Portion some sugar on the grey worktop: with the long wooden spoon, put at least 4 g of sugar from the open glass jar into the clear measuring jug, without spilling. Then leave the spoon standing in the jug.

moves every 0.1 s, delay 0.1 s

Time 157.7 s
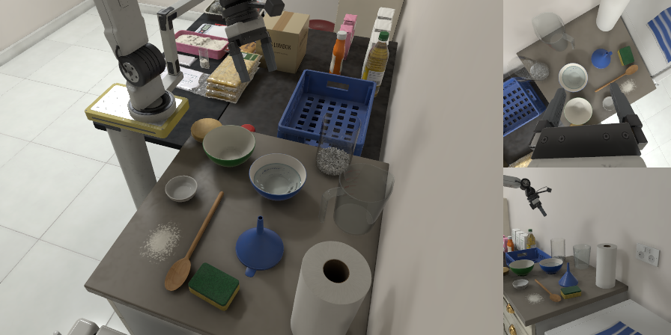C546 R509599408530585456431488428068

hold
R499503499500501500500
R498507496500504501500
R496511494500507502500
R495515492500509503500
R493520489500512503500
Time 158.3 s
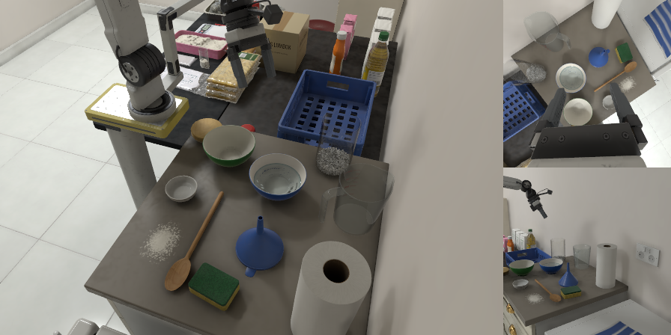C546 R507602406526585454427486433068

R491526487500515503497
R489529485499517504500
R488530485498518504496
R486530485497518504500
R486530485496518503500
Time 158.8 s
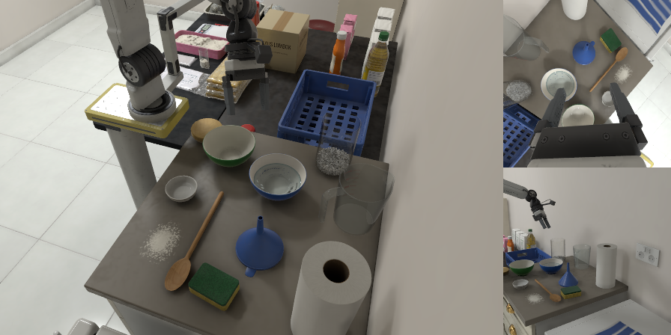C546 R502616399506585448412480457068

R486531486494518503500
R485531486493517502497
R484531487492516502500
R484532487492516501500
R484533488491516500500
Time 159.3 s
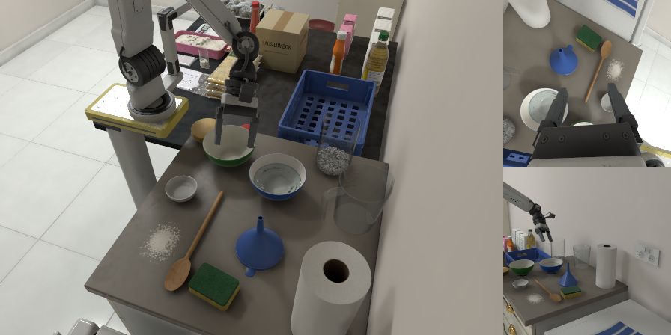C546 R494633391485578440404473489061

R484534488489516499495
R483538489488515498500
R482541490487513497497
R482544493487511495500
R483547496487510493497
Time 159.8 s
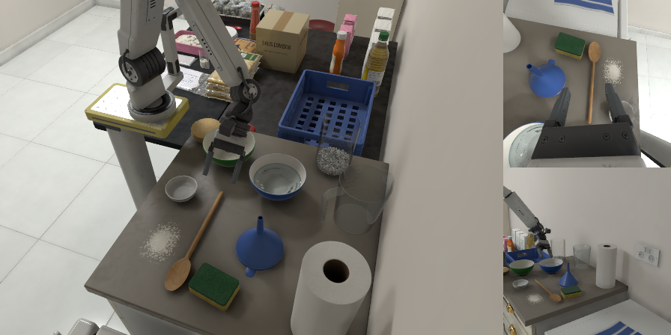C546 R484655385470564430405478521053

R485547499489508492500
R487546502491505491497
R489541504494504492500
R491536506496503493500
R493529506498502494500
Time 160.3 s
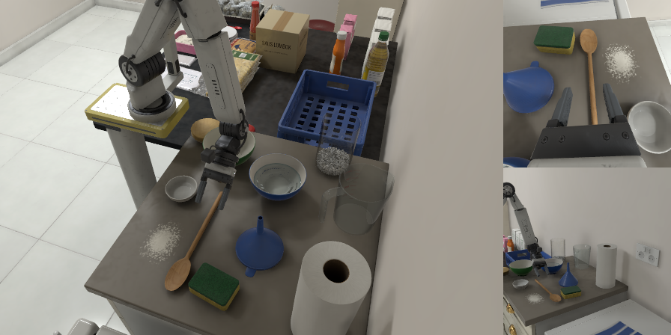C546 R478676386471558424405494532047

R495522505499501495500
R497515503
R498509502500500499497
R499504501500500499497
hold
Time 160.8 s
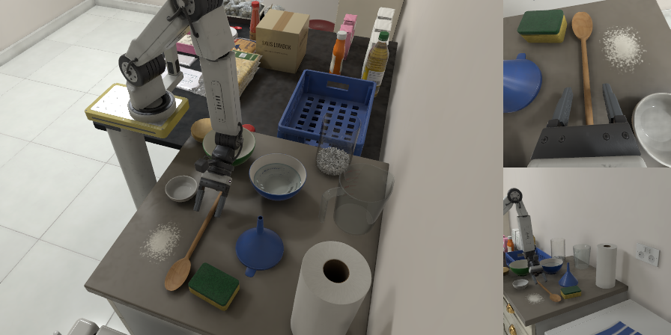C546 R476685388473559424406500533044

hold
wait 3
R501503500502500500500
R501505500504500499500
R501506499504500498500
R501506499504500498500
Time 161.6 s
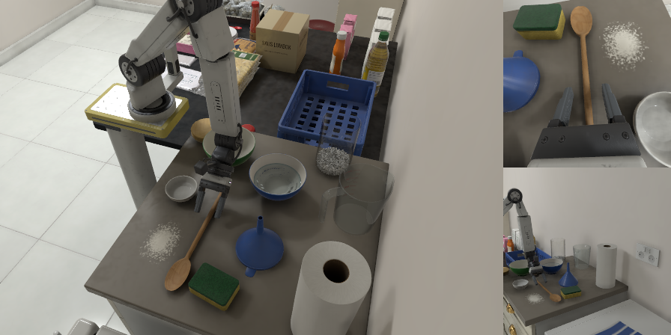C546 R476687388474562426406500533044

R501507500503500499486
R501507500
R500506500
R500506500
R500506500
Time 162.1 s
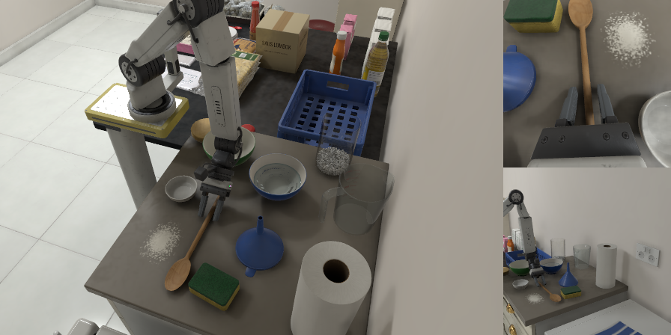C546 R477690388475564428406500533030

R500506500
R500500500
hold
hold
hold
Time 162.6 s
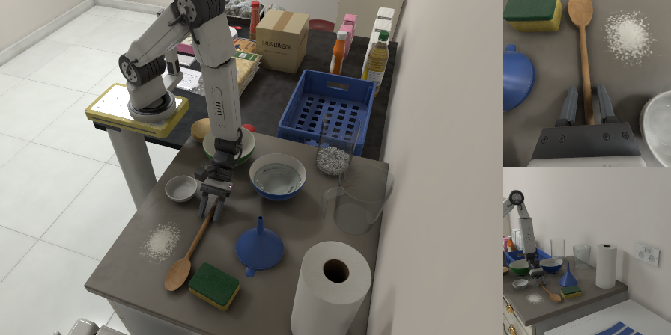C546 R477690388475564428406500533030

hold
hold
hold
R500500500500500500470
hold
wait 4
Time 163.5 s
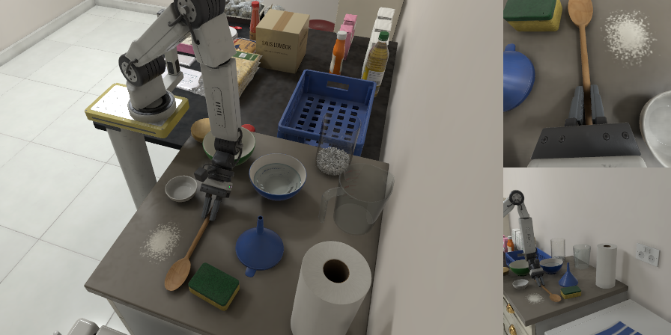C546 R477690388475564428406500533011

R500495499
R501489499
R503479499499500501500
R506470500
R510460502499498502500
R514454505500496502500
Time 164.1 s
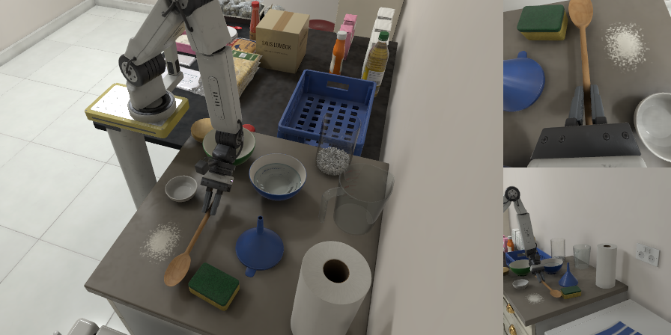C546 R478682387474564427406500533011

R518452511501495502500
R521453516502494502500
R524457521504493502500
R525460525505492501500
R526464530507490501500
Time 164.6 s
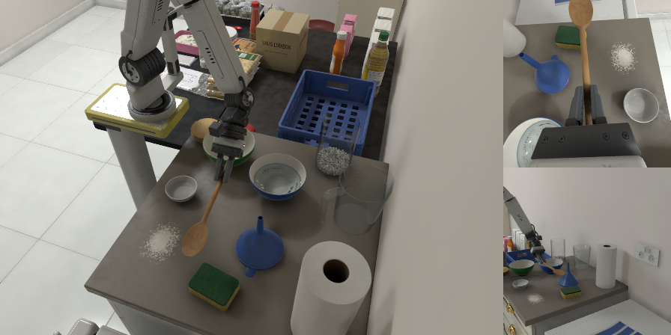C546 R489656395480566428403495523011

R526467534508488501500
R526469537509487501500
R525471539510487501500
R525472539511486502500
R525473538512486502500
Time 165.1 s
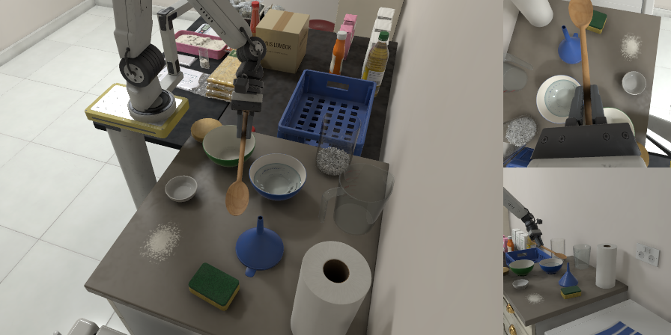C546 R501641412492575435400492502011

R525473536512486503500
R525474534512487504500
R525476532513487505500
R525477530513487505500
R524478528513487504500
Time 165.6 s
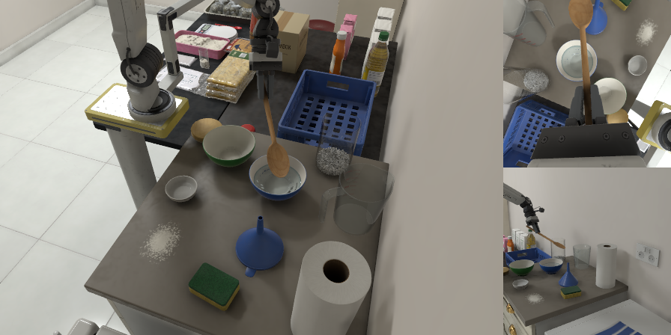C546 R514627432501588453404488476011

R524478527513487504500
R524479524512487505500
R524480523512487505500
R524482521513487504500
R524483520513487504500
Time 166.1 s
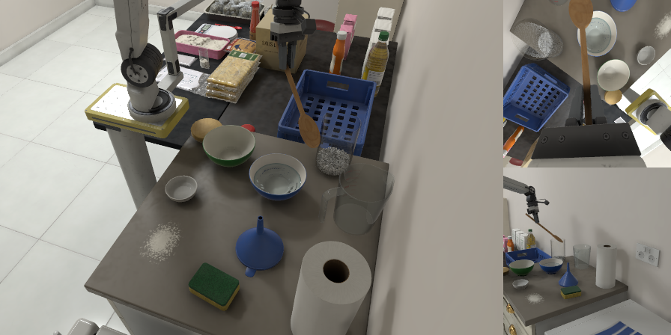C546 R526615445502597474413489451011

R524484517512487504500
R523485515511488503500
R519488511510490502500
R514491508508492501500
R511494506506494501500
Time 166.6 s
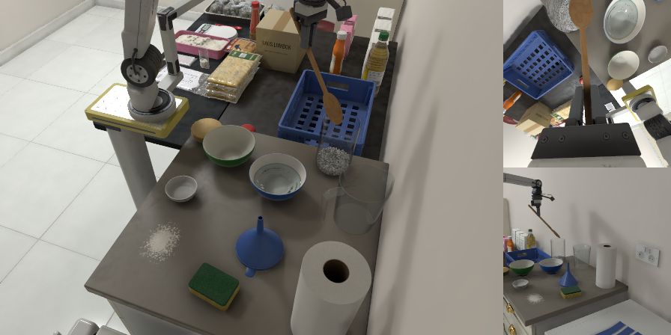C546 R538607454499600496427496432011

R509495505504495501500
hold
R501499501501499500500
hold
hold
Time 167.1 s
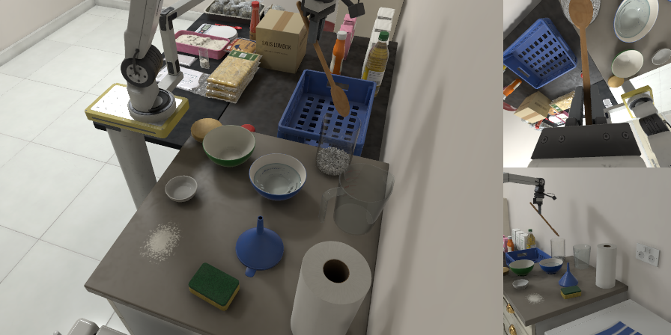C546 R542605456497600503432500426011

R502503498501500501500
R505507496503500503500
R508511493505500506500
R510516490507500508500
R514523487509500510500
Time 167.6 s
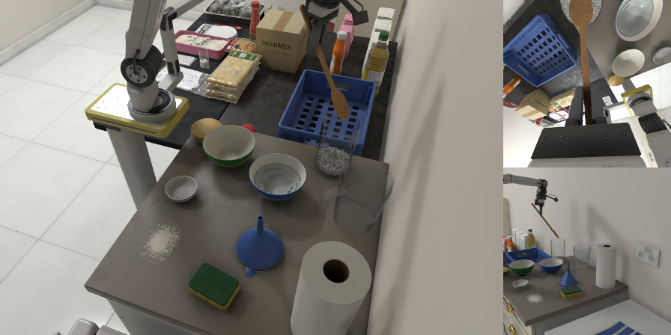C546 R544608455493600507432500426011

R517530484511500512500
R518536484512500512500
R517539485511500511500
R513538488508500508500
R509536492506500506500
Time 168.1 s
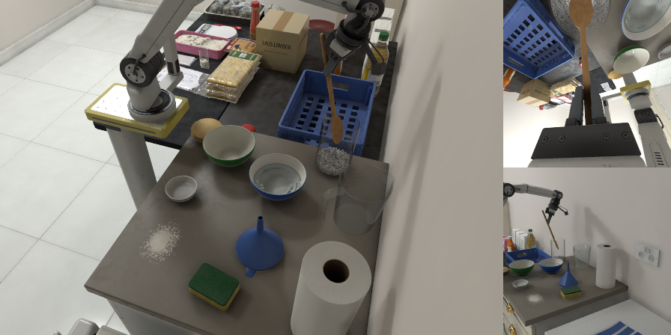C546 R552624447473593525432501426011

R505531496
R503527498500500500500
R501519499497500497500
R501513499495500495500
R501507499494500494500
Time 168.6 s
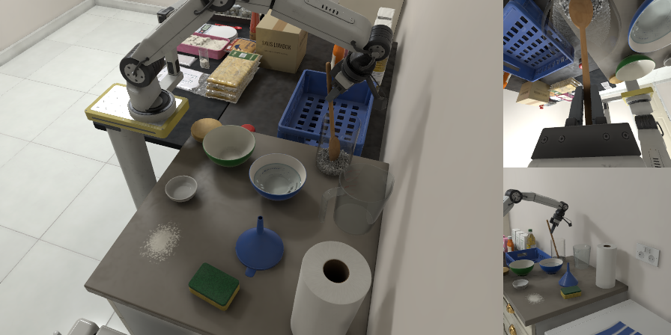C546 R555639445470591529432501426011

R501504500494500494500
R500501500494500494500
R499498500494500493500
R499495501494500493500
R498493502495500494500
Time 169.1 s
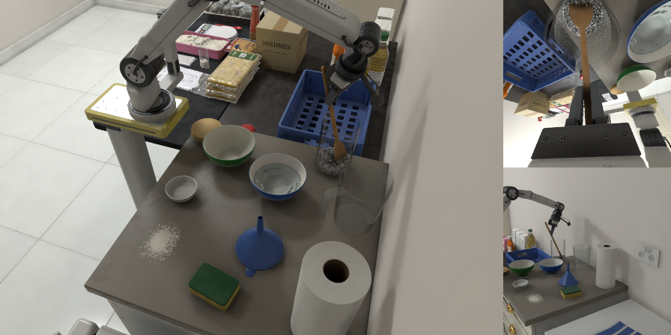C546 R555641445481596518432501426011

R496492504495500495500
R495492505494500494500
R494491506494500493500
R492489507494500493500
R491489509493500493500
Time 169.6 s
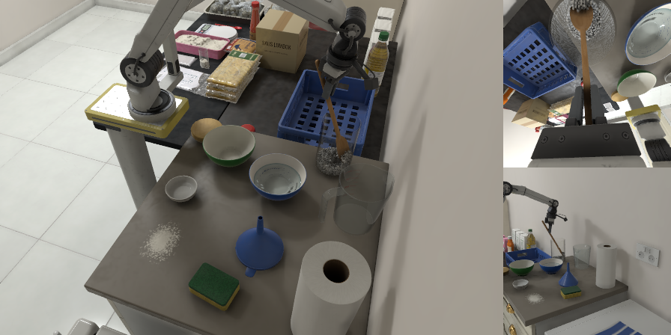C546 R553637447490599510433501426011

R489490510492500492500
R488491511492500491500
R487492513491500490500
R486496514490500490500
R485499514489500489500
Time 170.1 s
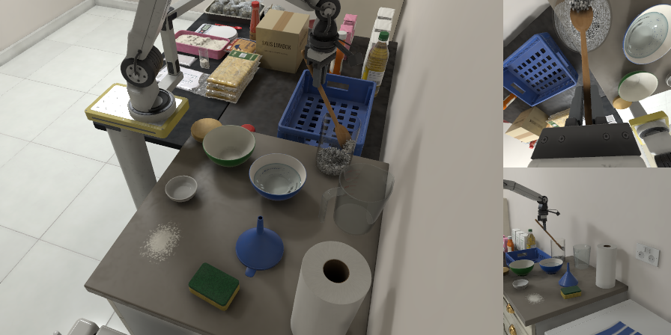C546 R547632453506600496433501426011

R484502514488500487500
R484504514487500486500
R484507515487500486500
R484510515488500487500
R486513513488500487500
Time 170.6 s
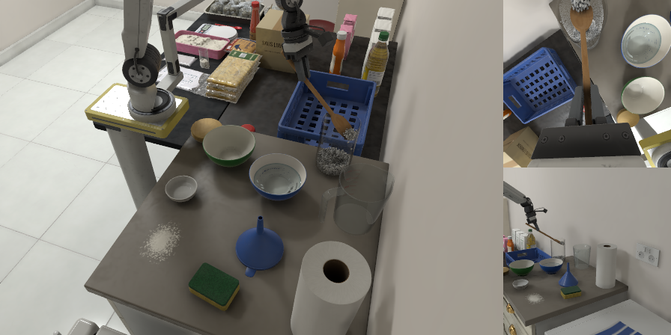C546 R538634460528592474433500426011

R488515511487500487500
R491515509487500486500
R493513507488500486500
R495511505490500488500
R497508503491501490500
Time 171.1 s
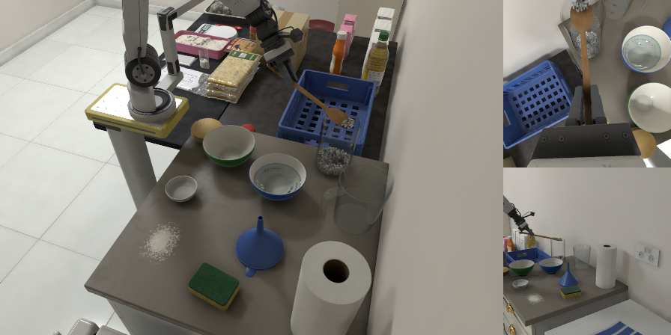C546 R532641466549575456433500426011

R499505501494501493500
R499503501496500495500
hold
R500500500499500499500
hold
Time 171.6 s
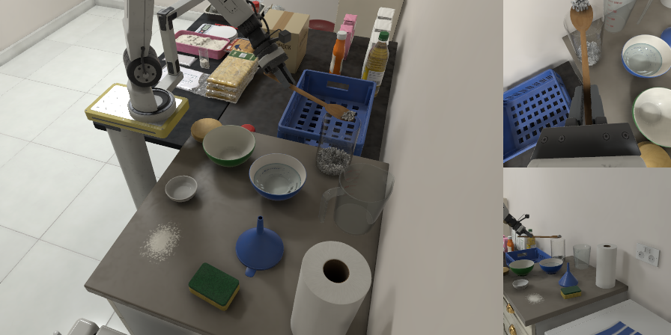C546 R531644467557564449433500426011

hold
hold
hold
hold
hold
